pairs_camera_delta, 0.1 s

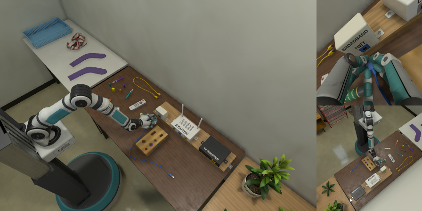R -32 107 1461, 64 -11 76, -39 81 44, 14, tips 0 -14 147, 14 -5 147, 12 9 146, -12 10 147, -14 -5 146. Base. Camera 2049, -5 -60 -80

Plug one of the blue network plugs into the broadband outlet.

position x=+2 y=-1 z=+2 rotation rx=+0.3 ry=-0.6 rz=-0.2 grip=+9 thumb thumb_x=+0 thumb_y=+0 thumb_z=+0 index index_x=+0 index_y=+1 index_z=+0 middle middle_x=-38 middle_y=-6 middle_z=-22 ring ring_x=+37 ring_y=-2 ring_z=-18 little little_x=+0 little_y=+0 little_z=+0 | base forward=+0 left=+0 turn_left=+0.0
